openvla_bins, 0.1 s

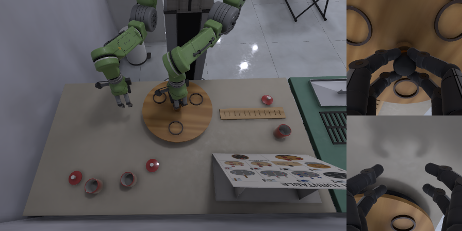R -225 -82 800, 3 43 90, -19 -88 43, 61, tips 18 -38 146, 18 39 146, -18 38 147, -18 -38 146. L 18 -62 761, 3 43 90, -37 -83 41, 8, tips 20 11 144, 18 -13 145, -18 -10 144, -18 12 145. Base. Camera 774, -3 -43 -90

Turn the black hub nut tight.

128 128 128 128 128 128 123 128 128 128 128 128 128 128 128 128 128 128 128 128 128 127 128 128 128 0 129 134 131 128 121 133 128 120 133 128 135 133 128 128 128
